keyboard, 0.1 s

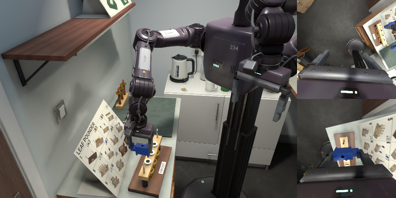R -61 679 726, -1 100 0, -96 0 29, 78. L 275 355 526, 0 100 0, -62 0 78, 110. Base. Camera 930, -2 52 85, 100 4 0

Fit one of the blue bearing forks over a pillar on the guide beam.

R> f2 s3 x6 L> w1
